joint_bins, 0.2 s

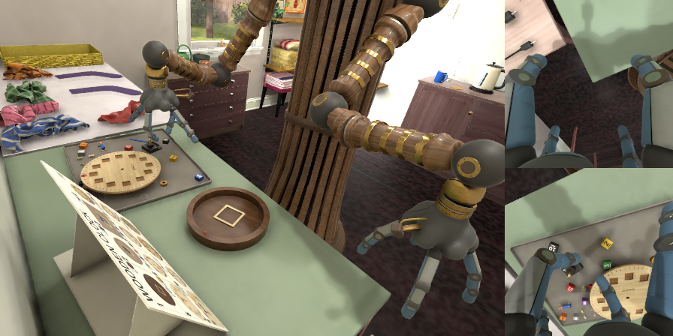R joints -85 -30 93 117 33 -115 1, 494 -445 99, 0 0 -100, 100 9 0, 49, tips 0 -34 179, 146 0 157, 0 34 179, -146 0 157. L joints -30 45 78 98 -45 -104 33, 629 438 107, 0 0 -100, 0 -100 0, 195, tips 0 110 179, 110 0 179, 0 -110 179, -110 0 179. Torso joints 431. Base. Camera 1187 284 603, -76 -37 -54, -50 86 10

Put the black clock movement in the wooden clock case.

130 120 125 128 136 133 130 64 128 128 128 128 128 128 128 128 128 128 128 128 128 128 128 128 128 128 128 255 128 128 128 128 128 128 128 128 128 128 128 128 128 128 128 128
